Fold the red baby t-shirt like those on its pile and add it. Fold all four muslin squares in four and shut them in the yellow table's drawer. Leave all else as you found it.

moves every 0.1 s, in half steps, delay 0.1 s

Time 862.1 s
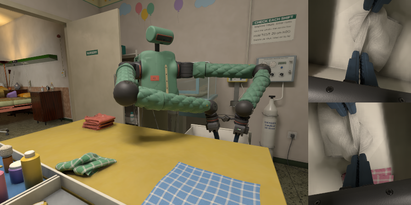C509 R593597467522597487450500414002e467515430 L612596456487599508551500586004e695491539

hold
R498496502
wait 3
L498496502500500500510
L498496502500500500506
hold
hold
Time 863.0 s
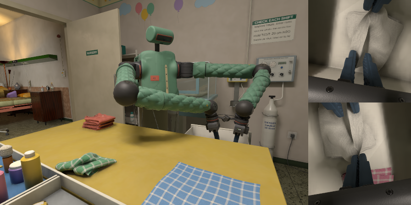C509 R593597467522597488450500414002e467515430 L612596456487599508551500586014e695491539

hold
hold
L498498500500500500510
hold
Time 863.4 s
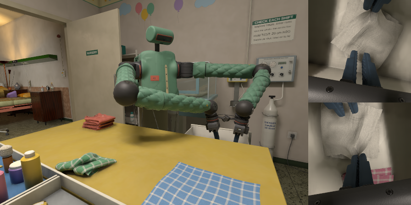C509 R593597467522597488450500414002e467515430 L612596456487599508551500586010e695491539

hold
hold
L498496502498500500510
hold
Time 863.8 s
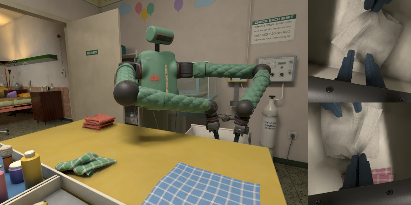C509 R593597467522597488450500414002e467515430 L612597456486599508551500586029e695491539

hold
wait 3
R500484504 L500488500
R502470506 L504476498502500500503e498488492
R506452508500502502500 L508462496
